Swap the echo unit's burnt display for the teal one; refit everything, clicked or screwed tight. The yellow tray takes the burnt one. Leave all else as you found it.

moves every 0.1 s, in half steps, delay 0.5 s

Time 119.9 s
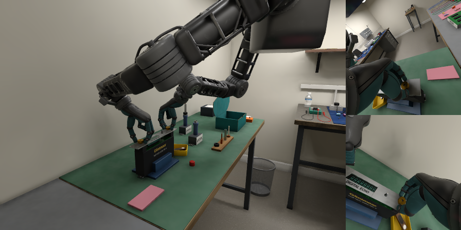C514 R493566474500600500415500553026t515525624i524566625m506566625r490542557e582527522 L469566434500600500400500499025t513474624i523432625m505436625r490458557e495498369

R498498500498402500500 L500500500502400502500
R498498498498410500500 L500500498502402500500
R498498500498416500500 L500500500500406500500
R500498500498418500500 L502500500500412502500
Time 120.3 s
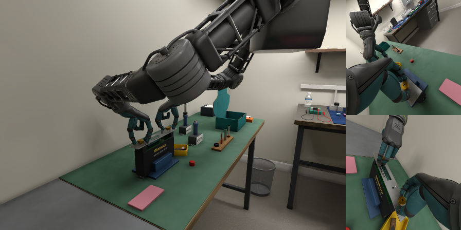C514 R494567474501600501402501482033t515523624i524571625m506571625r490541564e581517544 L468566434500600499427500432034t515478624i523430626m506428625r490460565e503502353

R500498500498414498500 L502500500500414502500i500502499m500501500e551526484
R500500498500408498500t500504500i499497500m500496500 L500500500502410500500t500496500i500507499m500505500
R500500498500402500500 L500500502502404500500i500506500
R500498498498410500500t500504500i500497500m500496500 L500500500500412500500t500496500i500504500m500505500
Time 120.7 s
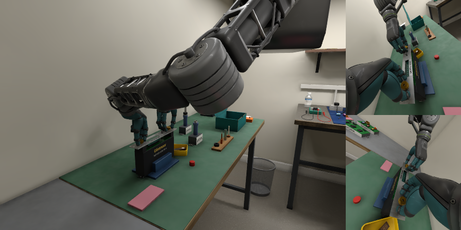C514 R494567474500600501437501422033t515523624i524571625m506571625r490540566e570503555 L468566434500600500490500400033t515477624i523430626m506429625r490460566e514503339

R500498500498428500500t500503500i500497500m500496500 L500500500498430500500t500496500i500504500m500505500
R500500500500454500500t500503500m500496500 L498500498498454500500t500496500i500505500m500505500
R500500500502478500500t499503500i500497500m500496500 L500502500498478502500t500496500i500505500m500505500
R500500498502506500500t499498500i500497500m500496500 L500502500498506500500t500501500i500500499m500505500
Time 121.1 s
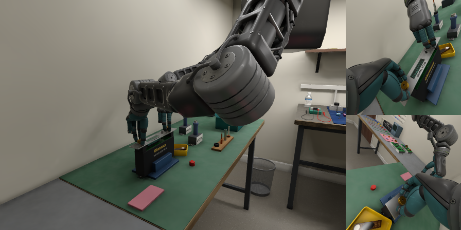C514 R494567474500600501495501400031t515524624i524570625m506570625r490540566e558498553 L469566434500600500552500415029t515476624i524433625m506431625r490460566e525508335

R498500498500534500500i500497500m500496500 L500502500500534500500t500498500i500502500m500501500
R500502500500564500500i500497500m500498500e543504539 L502502498500562500500t501490497i499506498m500503498r500500499
R500502500500588500500i500497500m500501500 L502502500500584500500t502482495i499509498m500505497r500500497
R500500502500598500500i500497500 L500502500500594498500t502478493i498512496m500509496
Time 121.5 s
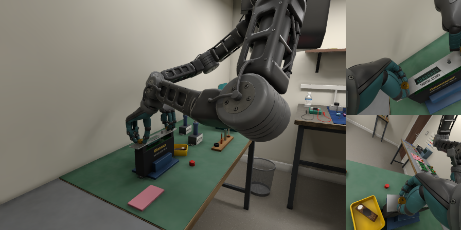C514 R494566474500600500546500411022t516528624i524566625m506564625r490540566e548497544 L468566434500600500588500452018t515471624i524438626m506438625r490460566e535518342

R500500502498594500500i500501500m500499500 L500500500500592498500r500500497
R500498500498588502500t501509498i499498499m500495498r500500499e566524519 L500500500500588498500i497512496m499510496r500500497e446466508
R500500500500584500500t502517496i499494498m500492497r500500497 L500500500502588498500
R502500500500582500500t502520494i498491497m500490496 L500502500502592498500r500500497
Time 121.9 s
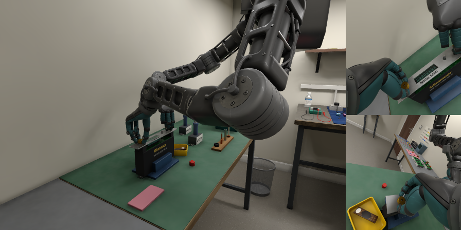C514 R493566474500600500526500403020t515526624i524563625m506560625r490540566e552498548 L468566434499600500575500434016t515471624i524439626m506440625r490460565e531514338

R500500500500584500500r500500497 L500500500500596500500
R500500500500592500500t502519494i498491497m499489495r500500497 L500500500500598500500r500499497
R500500498500600500500t502518494i499490497 L500502500500598500500
R500500500500604500500r500500497 L500500500500600500500
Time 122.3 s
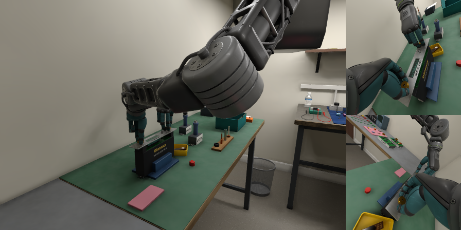C514 R493566474500600500459500409018t515528624i524562625m506561625r490540566e565500555 L468566434500600499519499402014t515469624i524440626m506440625r490460561e517503335

R500498500500606500500 L500500500498602500500m500508496r500499499
R500498500502606500500t502519494i498491497m500490496r500501497 L500500500498602500500
R500500498502606500500 L500500500498602500500
R500498498502598500500t501512497i499495499m500494498r500500499 L500500500498594500500t500487496i499508497m500505498
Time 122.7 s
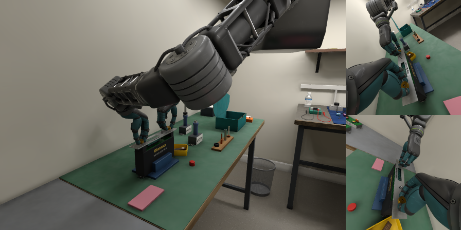C514 R494567474501600500414500449015t515531624i523561625m506560625r490540562e576509551 L468566434500600500452500412014t515469624i523439626m506441625r490460558e508502345

R500498498502580498500t500502500i500499500m500499500r500499501e483522407 L498500500498578500500t500498500i500501500m500501500
R500500498502556498500t500499500i500502500m500502500r500499502 L498500500500554500500t500502500i500498500m500498500
R500500498502530498500t500497499i500504499m499504499 L498500500500526500500t501503500i500496500m500497500
R502500498t501494499i500509500m499509499r500500502 Lt500507500i500491500m500492500r500501502
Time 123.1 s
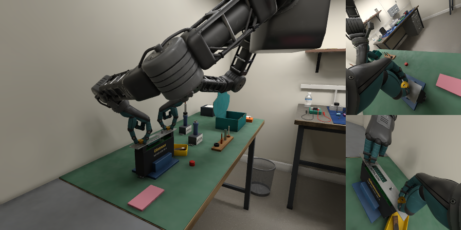C514 R494567474500600499403500523014t515530624i524560625m506559625r490541558e583523533 L469566434500600501406500467014t515469624i523440626m506441625r490458556e498500362

Rt501493500i500509500m500509500r500500504 Lt500508500i500491500m500490500r500501505
Rt501497501i500505501r500500505 Lt500504500i500494500r500501505
Rt500500501r500500504 L502500502500500500500t500501500i500499499m501497500r500501506
Rr500500503 Lr500501505
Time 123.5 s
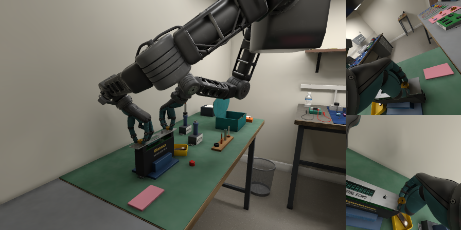C514 R493566474499600499431500573018t514528624i524561625m506561626r490540558e581529514 L468566434500600500403500523017t515471625i524438626m506439625r490458556e494497374

L502500502
L502500500m500501500
L502500500
hold
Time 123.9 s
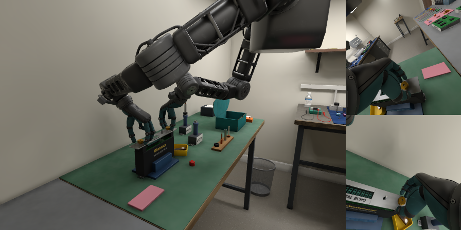C514 R494566474500600500435500576033t515522624i524570625m506571625r490540563e581529512 L468566434500600500403500526034t515478625i524429626m506429625r490459561e494497374

hold
R500500500500476500500 L500500500500478500500
R498500500500450500500 L500500500500452500500
R500500502500424500500e511480589 L502502500500426500500e514510451
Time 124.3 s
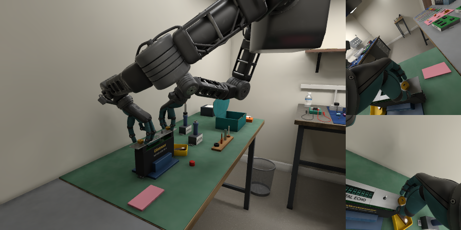C514 R494566474500600500435500576032t515523625i524570626m506571625r490540566e581529512 L469566434500600500403500526034t515478625i524429625m506429625r490460565e494497374

R500500500498406500500 L500500500500410500500
R498500500498398500500i500501500 L498500500500402500500
R500500498498396500500e492444607 L500500500500400500500
R500500498498394500500 L500500498500400500500
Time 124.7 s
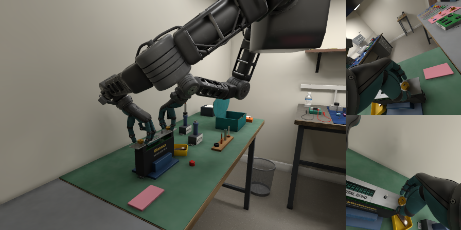C514 R493566474500600500426500567032t515523625i524570626m506571625r490540566e581529514 L469566434500600500401500515033t515478625i524429625m506429625r490460566e494497373

R500498500498396500500 L500500498500400502500
R500500500498400500500 L500502498500398502500
R500500500498404500500 L500500498502400500500
R498498502498412500500 L500500500502404500500
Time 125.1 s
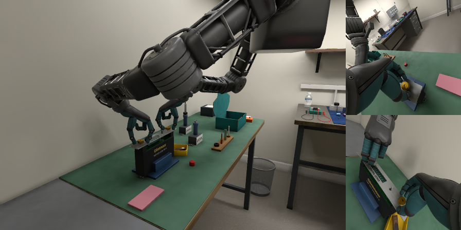C514 R494567474501600500400501506033t515523625i524571626m506571625r490540566e583523534 L469566434500600500412500452033t515478625i524429625m506429625r490460566e499500361

R498498502498418500500 L502500502502408502500
R498500500498416498500 L502500502502412502500e556526476
R498500498498412498500t500504500i500496500m500497500 L502500500500414500500t500496500i500503500m500503500
R500500500500406500500t500506500i500494500m500495500 L500500500500408500500t500494500i500504500m500505500e567552513
